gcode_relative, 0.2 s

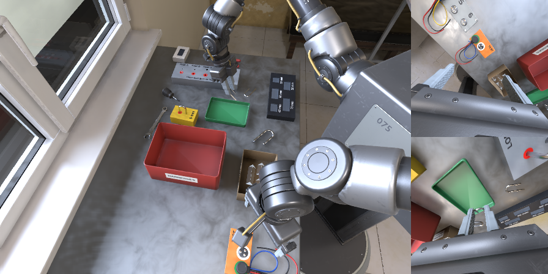R 239 -544 107, -16 28 -95, -87 -49 0, 23. L 457 -17 258, 0 0 -100, 0 -100 0, 110. Camera 623 72 846, -22 -51 -83, -90 44 -4

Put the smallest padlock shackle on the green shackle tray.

T1 G91 G1 X4.6 Y19.6 Z-9.8 A6.8 B3.7 C-2.9 S0.0
